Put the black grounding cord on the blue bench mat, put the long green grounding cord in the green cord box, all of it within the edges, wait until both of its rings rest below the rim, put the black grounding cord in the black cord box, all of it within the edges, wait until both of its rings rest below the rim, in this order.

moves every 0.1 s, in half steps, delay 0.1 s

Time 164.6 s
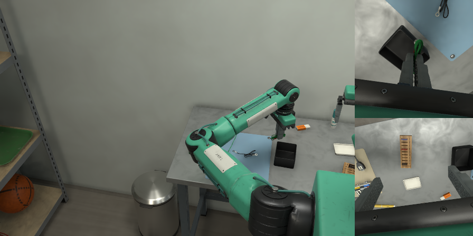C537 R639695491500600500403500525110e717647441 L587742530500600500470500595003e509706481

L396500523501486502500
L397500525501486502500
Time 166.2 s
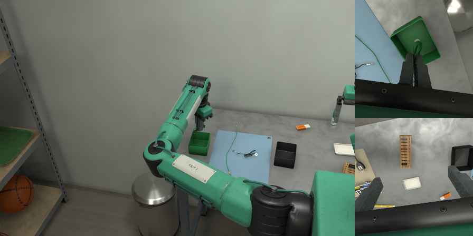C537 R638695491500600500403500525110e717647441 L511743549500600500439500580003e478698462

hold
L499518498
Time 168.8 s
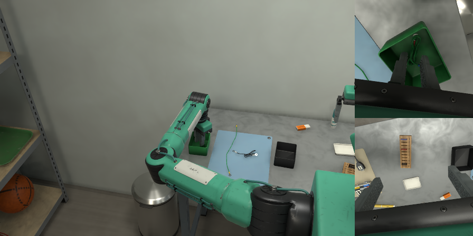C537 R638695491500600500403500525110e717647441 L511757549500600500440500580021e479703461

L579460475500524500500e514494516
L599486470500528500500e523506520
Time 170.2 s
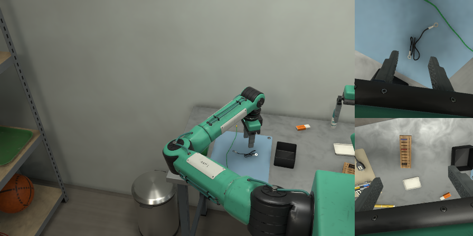C537 R638695491500600500403500525110e717647441 L561751535500600500484500599050e493707472

L502540499
L502554499
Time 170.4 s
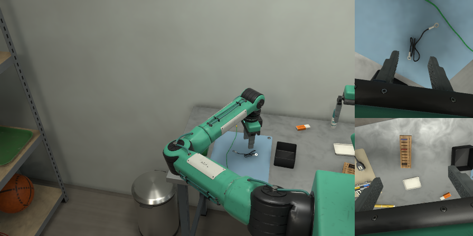C537 R638695491500600500403500525110e717647441 L561756535500600500484500599035e493709471

L502558499
L504552498
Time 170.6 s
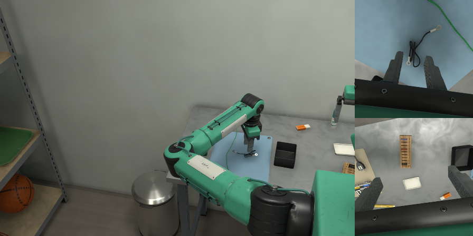C537 R638695491500600500403500525110e717647441 L561761535500600500484500599035e493710471

L501540497
L501528497
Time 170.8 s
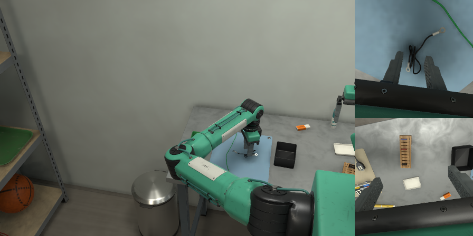C537 R638695491500600500403500525110e717647441 L561766535500600500484500599035e494712470

L501520497
hold
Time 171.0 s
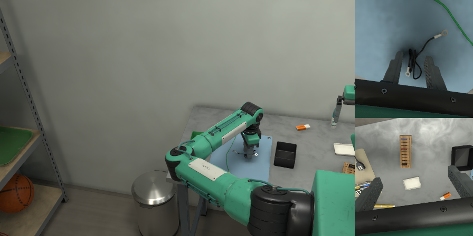C537 R638695491500600500403500525110e717647441 L561769535500600500484500599035e494714470

L501500497
L501498497501500502464
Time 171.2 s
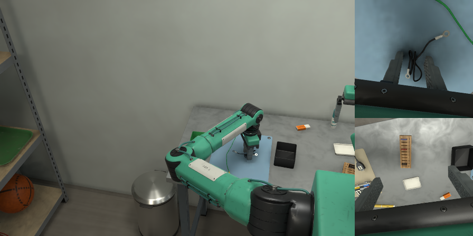C537 R638695491500600500403500525110e717647441 L561770535500600500484500599035e494714470

hold
L502496499500500500500
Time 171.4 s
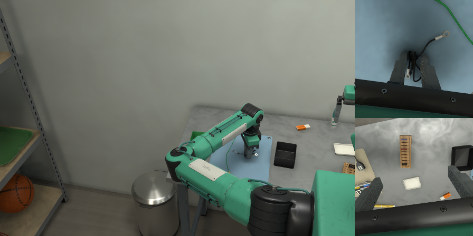C537 R638695491500600500403500525110e717647441 L561770535500600500484500599012e494714470

hold
L501494497
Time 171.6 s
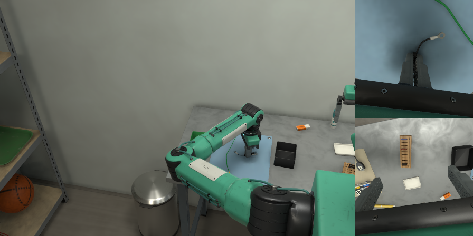C537 R638695491500600500403500525110e717647441 L561770535500600500484500599003e494714470

L501478497e501488506
L501454497e500478509
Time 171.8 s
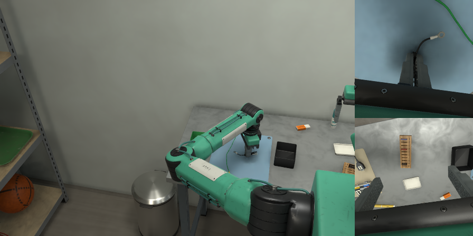C537 R638695491500600500403500525110e717647441 L561770535500600500484500599003e494714470

L501428497
L501406497
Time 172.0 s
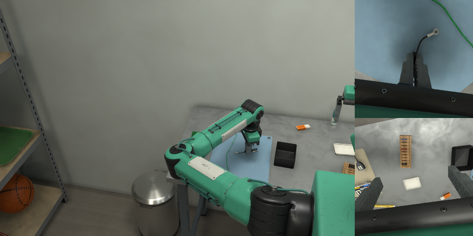C537 R638695491500600500403500525110e717647441 L561764535500600500484500599003e493712471

L501394497
L506398495500502500500
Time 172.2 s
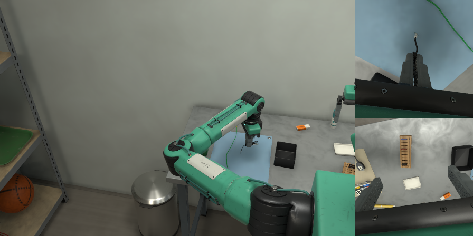C537 R638695491500600500403500525110e717647441 L561750535500600500484500599003e493706472

L516422493500512500500
L528452489498522501500
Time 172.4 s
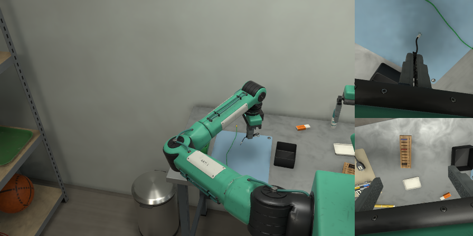C537 R638695491500600500403500525110e717647441 L562742534500600500486500599003e493704473

L533476490499530503500
L535490491500536500500
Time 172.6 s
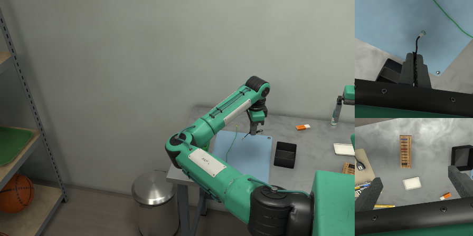C537 R638695491500600500403500525110e717647441 L566738533500600500499500600003e496702475

L539496489500538500500
L540498486500536500500
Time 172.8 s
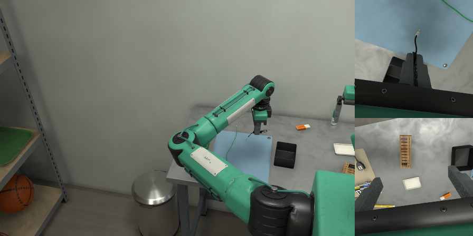C537 R638695491500600500403500525110e717647441 L570738533500600500513500599003e498702477

L540500486500536500500
L540500486500538500500e524496513
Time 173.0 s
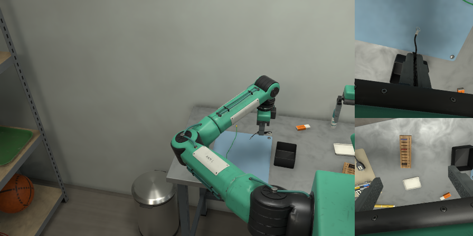C537 R638695491500600500403500525110e717647441 L573738532500600500523500597003e500703477

L540500486500538500500
L540500486502536499500
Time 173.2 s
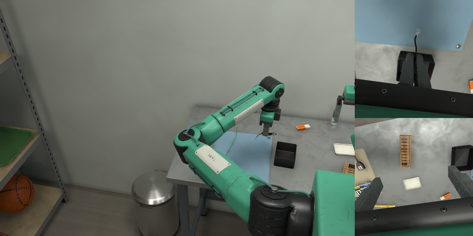C537 R638695491500600500403500525110e717647441 L578738530500600500537500593003e502702478

L539500489502536499500
L541500488500536500500
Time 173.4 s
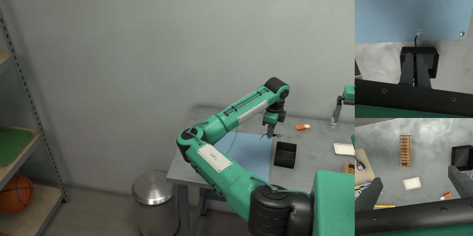C537 R638695491500600500403500525110e717647441 L582739529500600500550500587003e504702480

L541500488500536500500
L540500486501538502500
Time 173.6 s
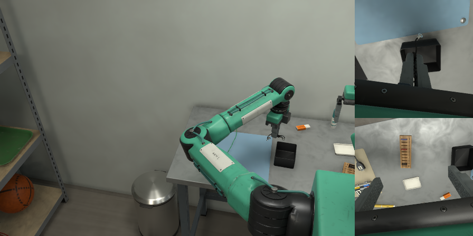C537 R638695491500600500403500525110e717647441 L586739528500600500561500579003e507702481

L538500487501536502500
L536500488500532500500
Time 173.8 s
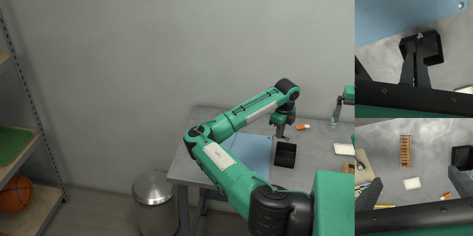C537 R638695491500600500403500525110e717647441 L590739527500600500572500569003e510702482

L526500490500524500500
L518498492500518500500
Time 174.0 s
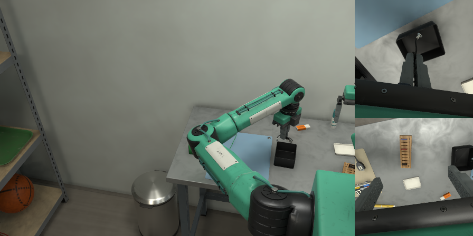C537 R639695491500600500403500525110e717647441 L594740526500600500580500560003e514703484

L511498495
hold
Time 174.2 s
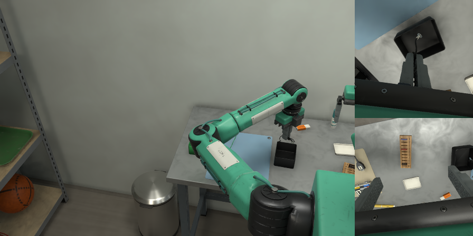C537 R638695491500600500403500525110e717647441 L596740525500600500583500556003e514703484

hold
hold
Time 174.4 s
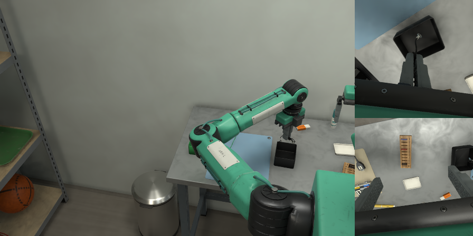C537 R638695491500600500403500525110e717647441 L596740525500600500583500556003e515703484

hold
hold
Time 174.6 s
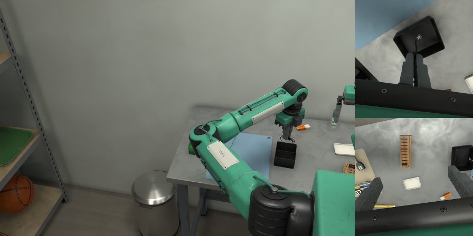C537 R638695491500600500403500525110e717647441 L596740525500600500583500556003e515703484

L502500499500508500500
L504504500500514500500
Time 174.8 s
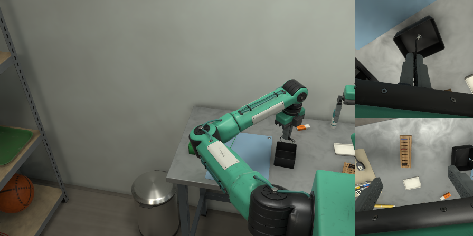C537 R638695491500600500403500525110e717647441 L596740526500600500584500554003e515703484

L507508501500522500500
L507512501500528500500
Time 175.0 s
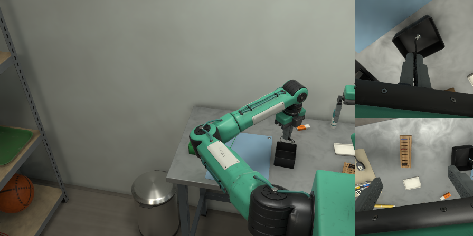C537 R638695491500600500403500525110e717647441 L597741526500600500588500548003e515703484

L507514501500528500500
L507520501501522502500
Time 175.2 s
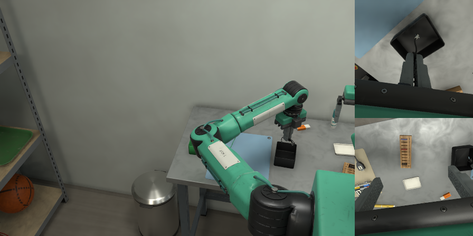C537 R638695491500600500403500525110e717647441 L597742526500600500591500540003e515703484

L504534500503512501500
L502548499
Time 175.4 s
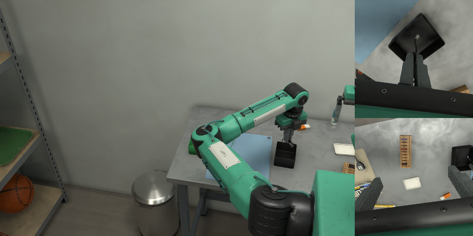C537 R638695491500600500403500525110e717647441 L598745527499600500594501534003e516704484

L499554498
L499556498
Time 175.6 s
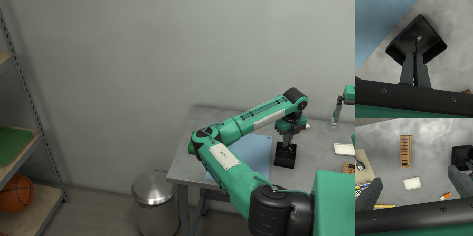C537 R638695491500600500403500525110e717647441 L598751527500600500594500533003e516706484

L501556497500502500500e503518497
L504552498
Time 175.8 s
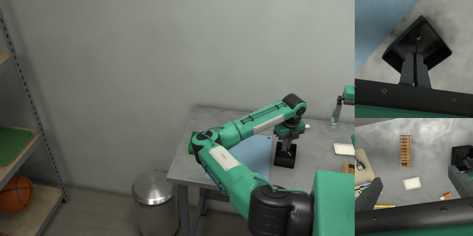C537 R638695491500600500403500525110e717647441 L597758527500600500594500533003e516709483

L502542499
L499532498
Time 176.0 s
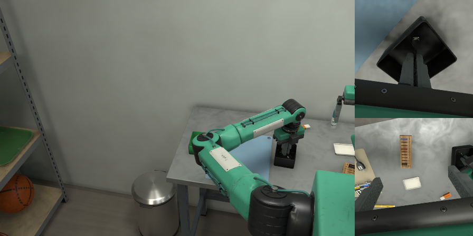C537 R639695491500600500403500525110e717647441 L598763527500600500595500532003e516711483

L499524498
L501518497500500500519
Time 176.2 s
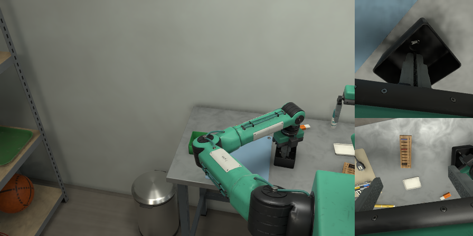C537 R638695491500600500403500525110e717647441 L598767527500600500595500533003e516712482

L501510497
hold
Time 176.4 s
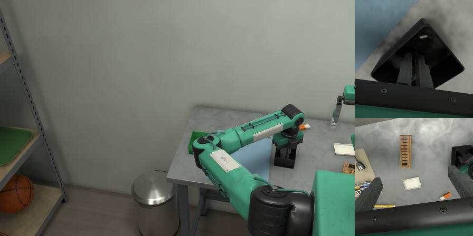C537 R638695491500600500403500525110e717647441 L598769527500600500595500533018e516713482

hold
hold
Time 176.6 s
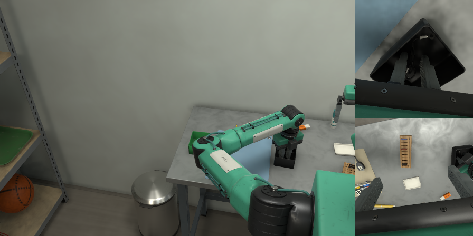C537 R638695491500600500403500525110e717647441 L598769527500600500595500533022e516714482

hold
hold
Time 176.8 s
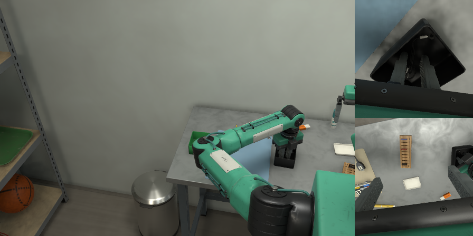C537 R638695491500600500403500525110e717647441 L598769527500600500595500533022e516714482

hold
L501480497
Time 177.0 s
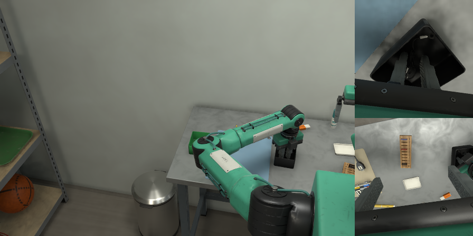C537 R638695491500600500403500525110e717647441 L598769527500600500595500533022e516714482

L501462497
L501440497
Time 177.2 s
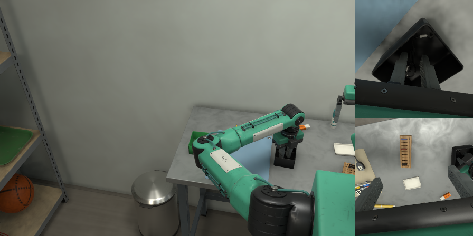C537 R638695491500600500403500525110e717647441 L598766527500600500595500533022e516713482

L501422497500500500540
L499410503500500500540
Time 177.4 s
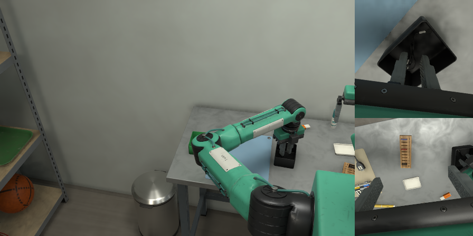C537 R638695491500600500403500525110e717647441 L598759527500600500595500532022e516711482

L497408508500500500540
L495412513500500500540
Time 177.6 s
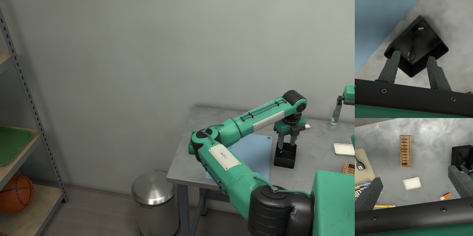C537 R638695491500600500403500525110e717647441 L597750527500600500595500532056e516707484

L494422516500500500540
L495438513500500500526
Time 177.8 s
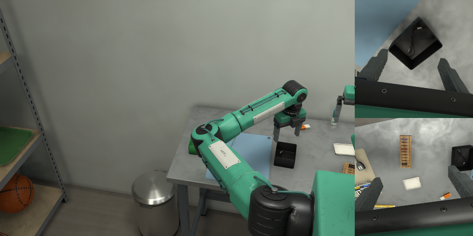C537 R638695491500600500403500525110e717647441 L597740529500600500595500532095e516703485

L497458508
L499480503
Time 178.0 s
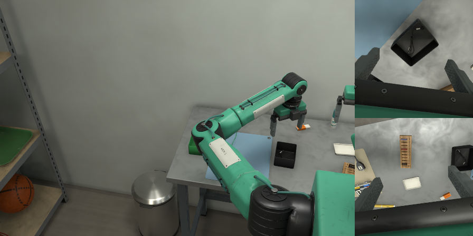C537 R638695491500600500403500525110e717647441 L596735531500600500595500532110e517700486

L500492500
hold
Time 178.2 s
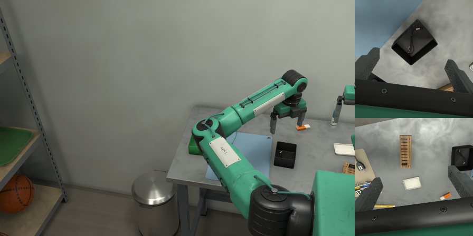C537 R638695491500600500403500525110e717647441 L596733531500600500595500532110e517698486

hold
hold
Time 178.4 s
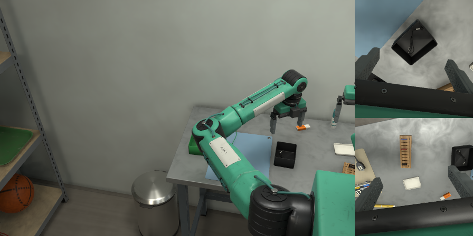C537 R638695491500600500403500525110e717647441 L596733531500600500595500532110e517698486

hold
hold
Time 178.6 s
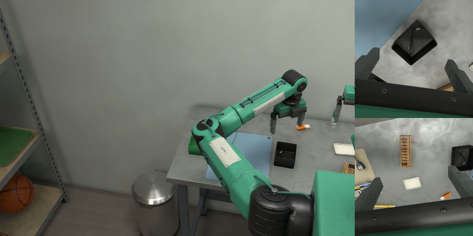C537 R638695491500600500403500525110e717647441 L596733531500600500595500532110e517698486

hold
hold
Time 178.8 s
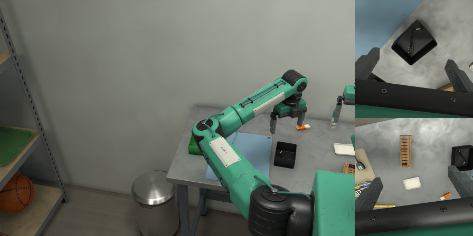C537 R638695491500600500403500525110e717647441 L596733531500600500595500532110e517698486

hold
hold
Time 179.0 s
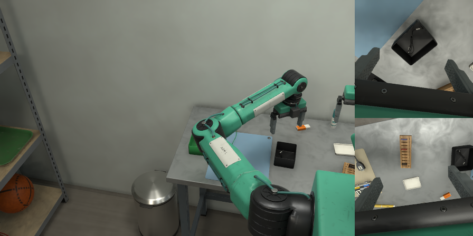C537 R638695491500600500403500525110e717647441 L596733531500600500595500532110e517698486

hold
hold
